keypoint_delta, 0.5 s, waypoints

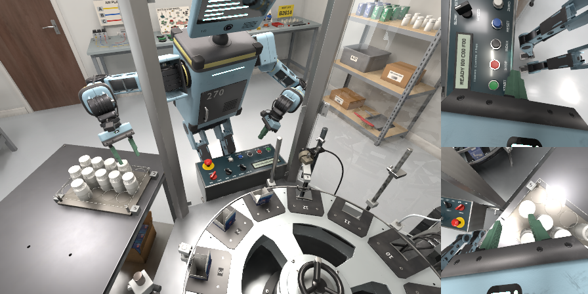R -363 576 617, 32 88 -36, -75 1 -67, 56. L 201 738 937, -47 88 -10, -20 1 98, 0. Base. Camera 904, -1 65 76, 100 2 0

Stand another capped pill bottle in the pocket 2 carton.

R500500500 L500500500499500505501500496 B525451468
